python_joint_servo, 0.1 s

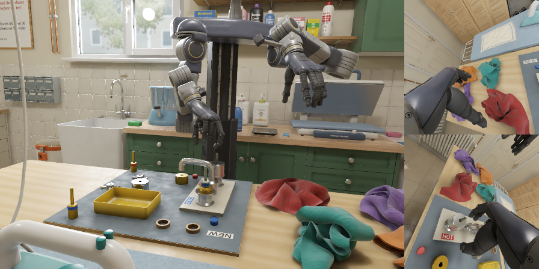R joints 81 3 -60 123 32 -99 -51, 377 -224 159, 6 -8 -100, 75 66 -1, 64, tips 15 7 124, 24 86 126, 7 86 125, -10 40 66, -22 39 59. L joints 10 82 -73 86 45 -93 68, 546 -16 310, 0 0 -100, -100 0 0, 96, tips 15 12 123, 21 -106 124, 4 -106 125, -13 -107 122, -28 -104 102. Torso joints 721. Base. Camera 1223 -491 352, -94 28 -18, 28 96 3
right.servo_j([1.407, 0.054, -1.047, 2.151, 0.561, -1.724, -0.886])
right.gripper.move(0.064)
right.move_thumb(0.015, 0.007, 0.124)
right.move_index(0.024, 0.086, 0.126)
right.move_middle(0.007, 0.086, 0.125)
right.move_ring(-0.010, 0.040, 0.066)
right.move_little(-0.022, 0.039, 0.059)
left.servo_j([0.177, 1.426, -1.280, 1.508, 0.784, -1.629, 1.180])
left.gripper.move(0.096)
left.move_thumb(0.015, 0.012, 0.123)
left.move_index(0.021, -0.106, 0.124)
left.move_middle(0.004, -0.106, 0.125)
left.move_ring(-0.013, -0.107, 0.122)
left.move_little(-0.028, -0.104, 0.102)
torso.move(0.721)
base.move(0.000, 0.000, 0.000)

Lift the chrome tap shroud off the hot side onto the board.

right.servo_j([1.293, 0.188, -1.086, 2.083, 0.645, -1.662, -0.675])
right.move_index(0.023, 0.087, 0.126)
right.move_ring(-0.010, 0.040, 0.065)
right.move_little(-0.021, 0.039, 0.059)
left.servo_j([0.178, 1.426, -1.280, 1.510, 0.785, -1.629, 1.180])
